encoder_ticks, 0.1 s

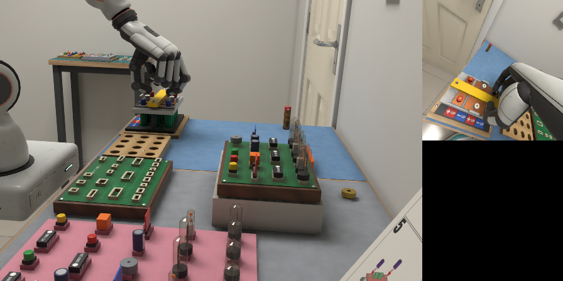R joints -50 -21 137 -54 56 63, 379 248 93, -2 3 -100, 100 -8 -2, 20, tips 24 38 154, 24 95 156, 9 62 104, -14 58 90, -31 56 81. Torso joints 366. Base. Camera 609 -862 338, -8 95 -31, 100 9 4
1476,1810,3605,1439,2680,2769,20,24,38,154,24,95,156,9,62,104,-14,58,90,-31,56,81,366,0,0,2048

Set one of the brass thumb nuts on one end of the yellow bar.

1481,1844,3550,1391,2810,2847,19,25,38,154,25,95,157,9,62,105,-14,58,92,-31,56,83,366,0,0,2048
